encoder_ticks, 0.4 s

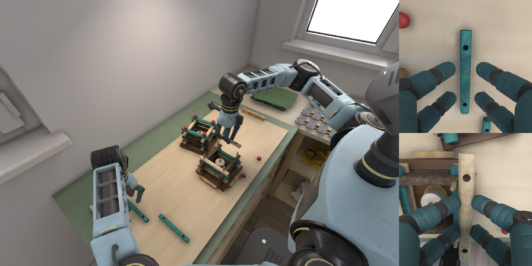R joints 103 34 -89 104 -78 95 -19, 438 -88 154, 0 0 -100, 0 -100 0, 8, tips 19 -12 130, 19 13 131, -19 12 131, -19 -13 131. L joints 91 47 -92 76 -89 89 -61, 562 297 67, 0 0 -100, 2 -100 0, 20, tips 19 18 131, 19 -18 131, -19 -18 131, -19 18 131. Torso joints 552. Base. Camera 174 390 681, 47 -56 -69, -77 -64 -1
3216,2431,1031,3228,1160,3127,1826,8,19,-12,130,19,13,131,-19,12,131,-19,-13,131,3083,2584,1005,2907,1035,3059,1359,20,19,18,131,19,-18,131,-19,-18,131,-19,18,131,552,0,0,2048

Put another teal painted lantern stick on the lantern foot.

3217,2417,1014,3266,1160,3101,1862,0,19,-1,125,19,-5,122,-19,-7,122,-19,6,122,3069,2609,969,2953,1033,3012,1375,20,19,17,131,19,-18,131,-19,-18,131,-19,18,131,552,0,0,2048
